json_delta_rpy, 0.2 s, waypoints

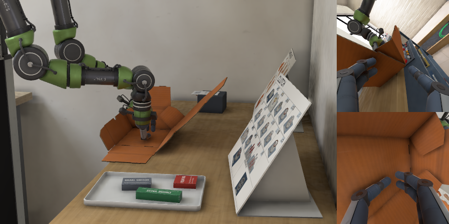R 472 73 904, -3 71 -70, 4 70 71, 9, tips 0 -13 145, 12 13 147, -12 13 147. L 383 218 916, 30 -95 -11, -49 -5 -87, 68, tips 0 42 145, 12 -44 147, -12 -41 147. Base. Camera 904 -1536 1367, -21 95 -23, 98 22 -1

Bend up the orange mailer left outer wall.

{"right": {"position": {"x": -2.6, "y": -2.2, "z": -11.8}, "rotation": {"roll": -0.3, "pitch": 0.6, "yaw": -0.1}, "grip": 0.34, "thumb": {"thumb_x": 0.0, "thumb_y": -34.6, "thumb_z": 4.9}, "index": {"index_x": 0.0, "index_y": 0.3, "index_z": -0.4}, "middle": {"middle_x": 0.0, "middle_y": 0.3, "middle_z": -0.4}}, "left": {"position": {"x": -12.7, "y": 23.0, "z": -13.2}, "rotation": {"roll": 6.5, "pitch": -6.2, "yaw": 7.2}, "grip": 0.53, "thumb": {"thumb_x": 0.0, "thumb_y": -0.6, "thumb_z": 0.0}, "index": {"index_x": 0.0, "index_y": 2.6, "index_z": 0.0}, "middle": {"middle_x": 0.0, "middle_y": -0.3, "middle_z": 0.0}}, "base": {"forward": 0.0, "left": -0.1, "turn_left": 0.0}}
